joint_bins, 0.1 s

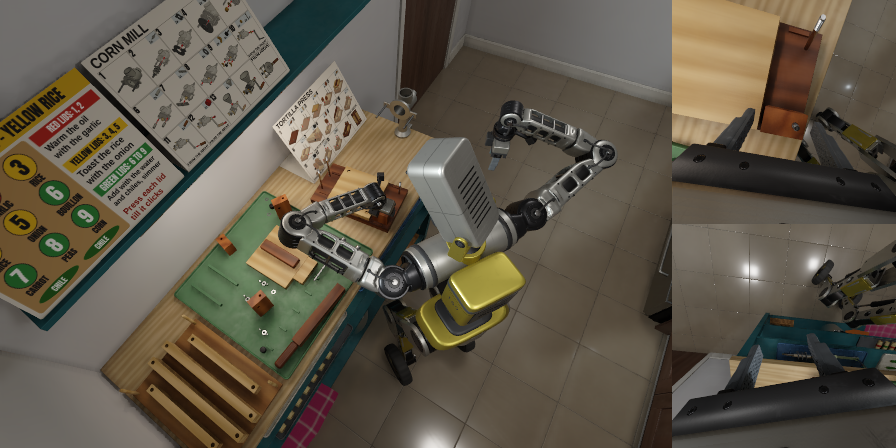R joints 116 81 -90 125 -72 108 -4, 309 -330 217, 0 0 -100, -77 63 0, 63. L joints 113 39 -115 128 -94 55 37, 372 71 105, 21 -27 -94, -79 -61 0, 78. Torso joints 398. Base. Camera -257 428 1279, 48 -14 -87, -42 -90 -9

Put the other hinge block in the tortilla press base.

128 128 128 128 128 128 128 146 136 137 129 128 138 134 121 182 128 128 128 128
